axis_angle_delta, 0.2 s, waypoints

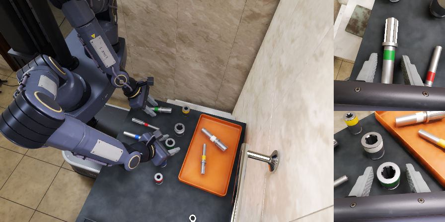R 484 -187 32, 44 65 -61, 82 -57 -1, 56. L 367 -50 18, 53 11 -84, 20 -98 0, 41. Camera 587 -566 844, -17 53 -83, 95 31 0

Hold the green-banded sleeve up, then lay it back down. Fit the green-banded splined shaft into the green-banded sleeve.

right position: 0.0 0.0 0.0
left position: 0.0 0.1 0.0
